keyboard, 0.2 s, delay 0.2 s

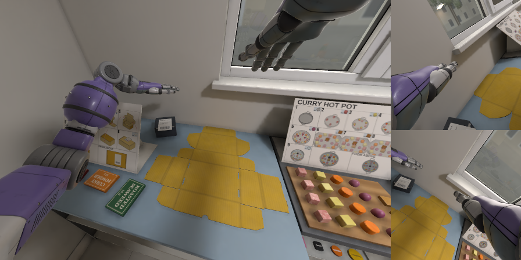R 117 81 212, 0 100 0, 24 0 97, 28, tips 56 104 74, 26 141 100, 4 153 102, -18 145 98. L -145 262 531, 28 95 16, -67 31 -68, 30, tips 55 -103 75, 27 -143 97, 5 -153 102, -18 -145 98. Base. Camera 1282, 0 60 80, 100 0 0

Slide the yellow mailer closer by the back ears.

L> d17 r1 w2 i1 e2 j1
